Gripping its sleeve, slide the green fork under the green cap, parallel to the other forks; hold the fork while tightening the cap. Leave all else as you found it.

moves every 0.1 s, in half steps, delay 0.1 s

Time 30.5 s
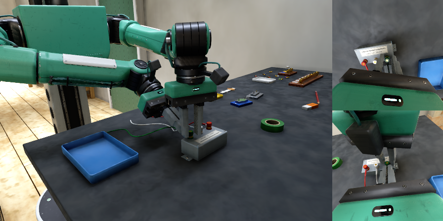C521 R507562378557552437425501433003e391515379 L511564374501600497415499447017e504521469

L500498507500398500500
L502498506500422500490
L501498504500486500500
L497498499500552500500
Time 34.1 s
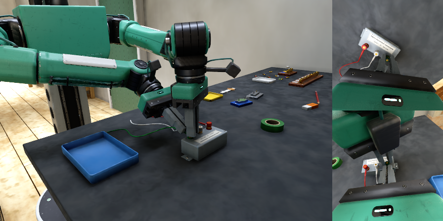C521 R507562378557552437425501433003e391515379 L511564375503600498462500407013e504522468

L495498496500594500500
L493498497500608500500
L493498497500602500500
L493498500500584500500
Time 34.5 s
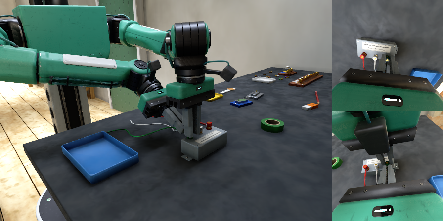C521 R507562378557552437425501433003e391515379 L511564374502600497418500443013e504521469

L496498501498548501500
L497498502498518501500
R498498501 L499498503500496500500
hold
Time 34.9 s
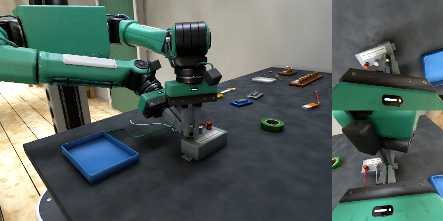C521 R507562378557552437425501433003e391515379 L510564374500600496402500480013e505520469

hold
L497498502
hold
L497498502500492500510
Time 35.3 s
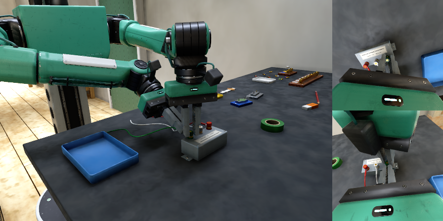C521 R507562378557552437425501433003e391515379 L510564374501600497403500477013e505520469

L498498504499466498504
L499498503499434498500
L502498503500406500500
L502498506500394500500
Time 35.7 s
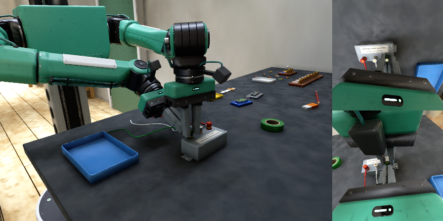C521 R507562378557552437425501433003e391515379 L510564374502600497417500445017e505520469

L500498507500404500500
L500498507500432500490
L499498503500494500500
L496498498500556500500
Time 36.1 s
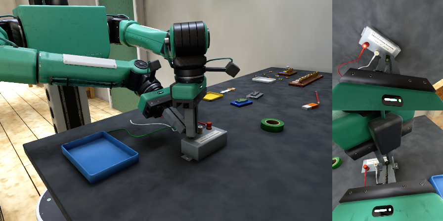C521 R507562378557552437425501433003e391515379 L511564375503600498457500410013e504521469

L493498497500594500500
L492498496500608500500
L492498498500602500500e496496493
L492498498500582500500
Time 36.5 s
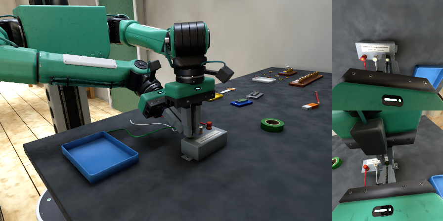C521 R507562378557552436425501434003e391515379 L510564375502600497412500453013e505520469

L494498499500546500500
L494498499
hold
hold
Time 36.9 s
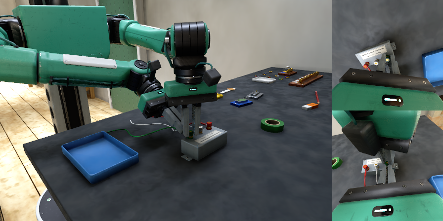C521 R507562378557552436425501434003e391515379 L510564374501600497402501480013e505519469

L496498501498482501510
L497498499498460501504
L498498501497436499500
L502496503499422498500
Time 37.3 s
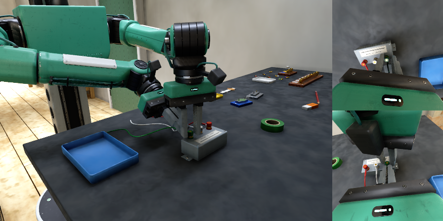C521 R507562378557552437425501433003e391515379 L510564374502600497411500454017e505520469

L501496504500430500500
L501498504500450500490
L498498504500474500500
hold
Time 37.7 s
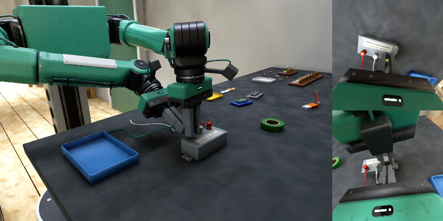C521 R507562378557552436425501433003e391515379 L511564375503600498435500424013e505520469

L496498501500498500500
L496498501500502500500
L494498502500518500500
L493498500500540500500
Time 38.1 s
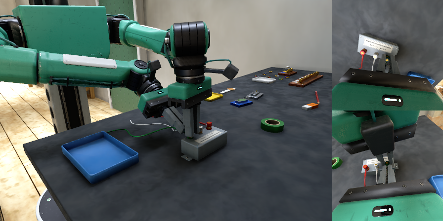C521 R507562378557552436425501433003e391515379 L511564375503600498435500424013e504520469

L493498500500562500500e494502494
L492498498500576500500
L493498497500570500500
L493498497499552503500
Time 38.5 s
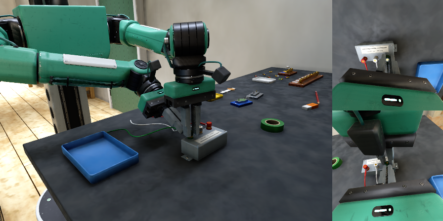C521 R507562378557552436425501434003e391515379 L510564375502600497409501460013e505520469

L494498499498530501500
hold
hold
R497498502 L496496501500504500510
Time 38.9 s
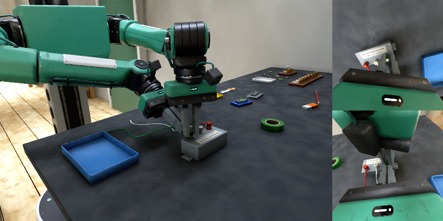C521 R507562378557552436425501434003e391515379 L510564374501600496403500476013e505520469

L496494501500504500506
L497486499
R495498503 L500476500
L504468495500500500505
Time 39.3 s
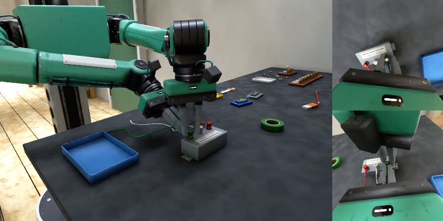C521 R507562378557552437425501433003e390515379 L510561374501600496403500477019e505518468

L507468493
L502478496
hold
L499498503
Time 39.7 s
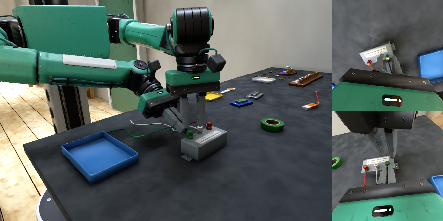C521 R507562378557552436425501433003e390515379 L511557372501600497403500477024e503515467

hold
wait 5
R498498501500500500500
hold
hold
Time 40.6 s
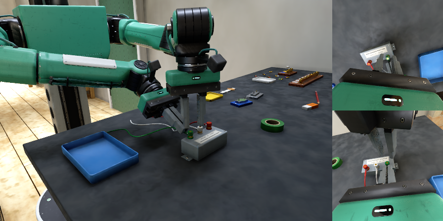C521 R507562378557552437425501433003e390515379 L511557372501600497403500477024e503515467

hold
R497496502500500500510 L502480511
R495494503501500502509 L508462523498500501500
R489478509 L519452547490500507500
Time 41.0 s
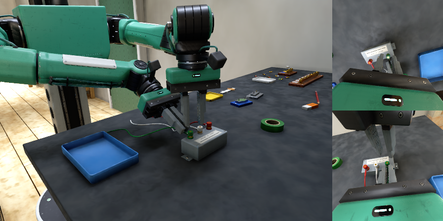C521 R506562378557552437425501433012e390515379 L512555374501600496403500477024e504515467

R481460515505500504540 L527458563482500512540
R461454528515498512540 L535464575478500514540
R443456540524496518540 L536472577478502514538
R436466544524496518522e466468481 L531478568482502512500
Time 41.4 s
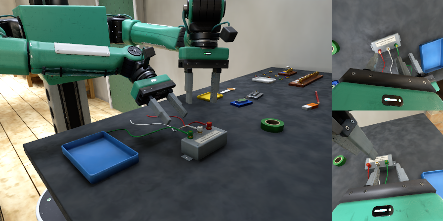C521 R498553384554563443427502432066e385509376 L520546389492598481403488478070e522519489

R443476540520496516500e471476485 L526482557485500510500
R455488530516498513500e482484490 L517488541488500508500
R468492521513498508500 L513492530490500507500
R480496513508500504500 L505496518
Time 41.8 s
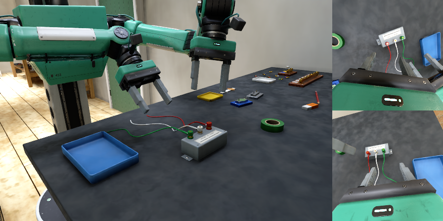C521 R489550391549573453428504431070e380504373 L524543399486595471404480480070e529523502

hold
L497498499
hold
hold
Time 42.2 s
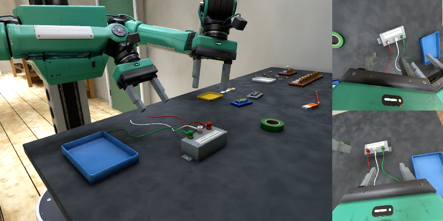C521 R488550392548574454428504431070e380504373 L525543399486595471404480480070e529523503

hold
hold
R498498501
hold
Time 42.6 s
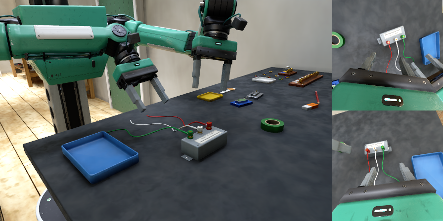C521 R488550392548574454428504431070e380504373 L525543399486595471404480480070e529523503

hold
hold
hold
hold
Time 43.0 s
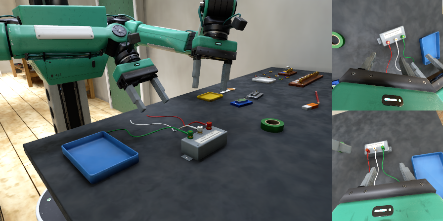C521 R488550392548574454428504431070e380504373 L525543399486595471404480480070e529523503

done
